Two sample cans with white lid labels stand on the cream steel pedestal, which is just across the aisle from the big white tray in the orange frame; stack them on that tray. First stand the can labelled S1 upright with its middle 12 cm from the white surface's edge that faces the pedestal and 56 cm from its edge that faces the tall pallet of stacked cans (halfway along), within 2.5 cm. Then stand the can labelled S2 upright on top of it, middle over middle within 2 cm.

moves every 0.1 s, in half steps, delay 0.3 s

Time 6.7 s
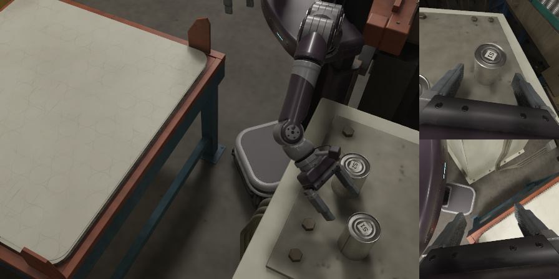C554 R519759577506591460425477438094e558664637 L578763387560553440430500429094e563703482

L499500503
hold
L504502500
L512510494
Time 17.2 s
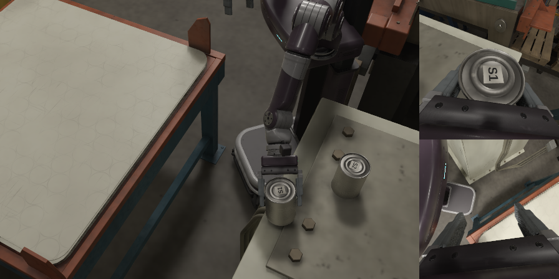C554 R518759576506591460425477438094e558666637 L540774394500550413401511506087e561697491

hold
L500492504
hold
hold
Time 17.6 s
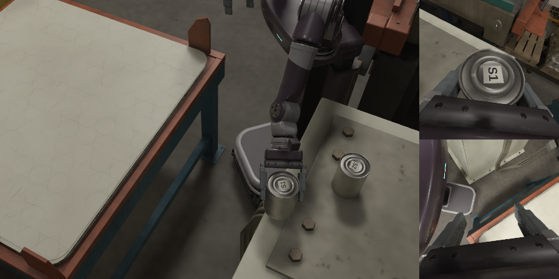C554 R519759576506591460425477438094e558666637 L540768395495553416400500506087e564693494

hold
hold
L504494503
hold
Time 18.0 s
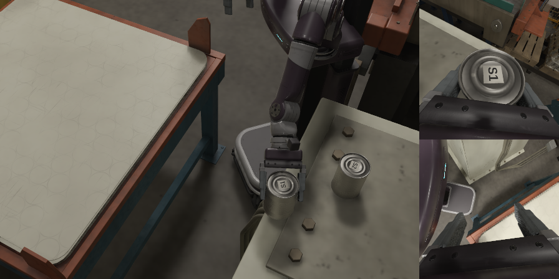C554 R518759576506591460425477438094e558666637 L540768395495553415400500506087e564693494

hold
L502494504
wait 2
L489494514501504502500
L476492524501506502500
L459490535498510501500
L444490545497514499500
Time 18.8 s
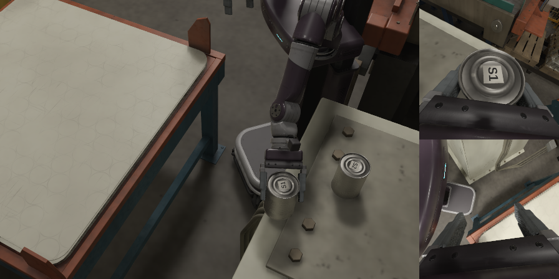C554 R518759576506591460425477438094e558666637 L540768394495553415400500506087e564693494

L430490556500516500500
L419490565500520500500
L412490568500522500500
L409494572500522500500
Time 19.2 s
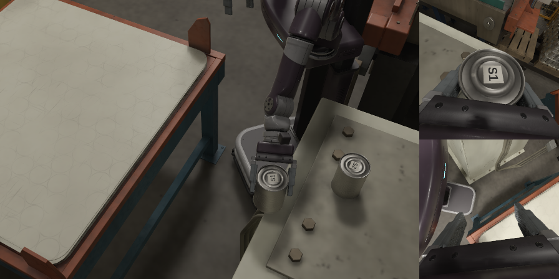C554 R519759576506591460425477438094e558666637 L531767400488553416401500514087e561692497

L410494574500522500500
L411496576500522500500
L411498576500522500500
L411498576501522502500
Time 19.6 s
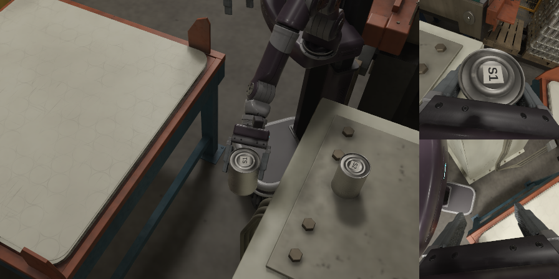C554 R518759577506591460425477438094e558666637 L513767415476553419404500528087e556689504

L412500577501522502500
L413502579498524501500
L414506578498524501500
L415508580500522500500
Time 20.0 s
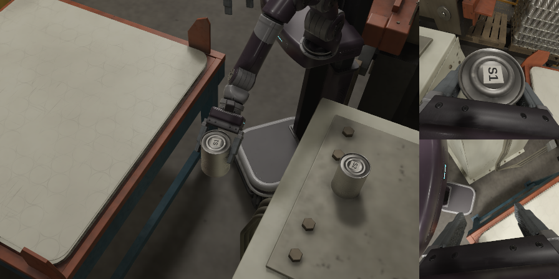C554 R518759577506591460425477438094e558666637 L493767430464553424410500543087e550689511

L415508580500522500500
Re500500500 L416510582500522500500e459512521
L418512581501522502500
L418516581501522502500
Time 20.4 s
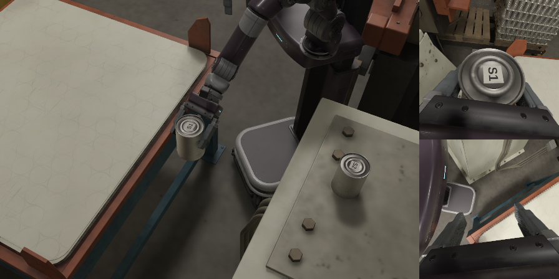C554 R518759577506591460425477438094e558666637 L474770446452553430418500557087e543691516

L419518583498522501500
L422520583498522501500
L423524583500522500500
L425526582500520500500
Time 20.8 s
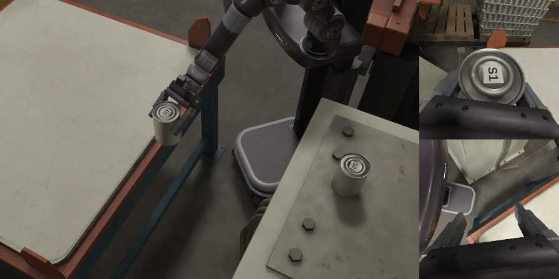C554 R518759577506591460425477438094e558666637 L455774463441553439428500570087e534695521

L426530583500520500500
L428532582501520502500
L430536582499520503500
L431540581498522501500
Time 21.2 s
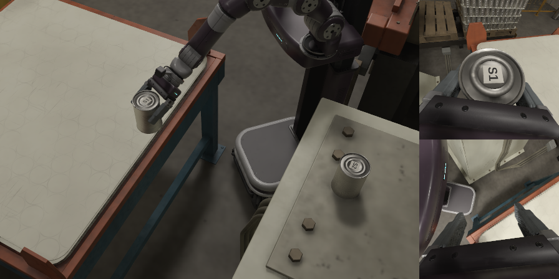C554 R518759577506591460425477438094e558666637 L438780480433553449440500580087e526702527

L435546579500520500500
L438548577501520502500
L440552576501520502500
L445552571500518500500
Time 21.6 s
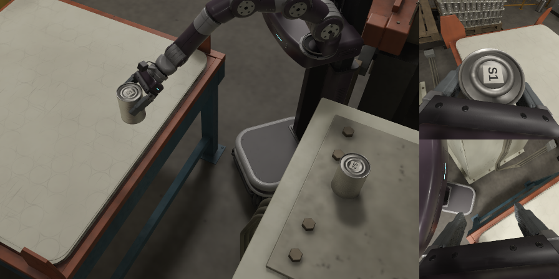C554 R518759577506591460425477438094e558666637 L422789497426553459452501588087e517713532

L453552562498514501500
L462546553499512503500
L472538542501510502500
L478528532501510502500
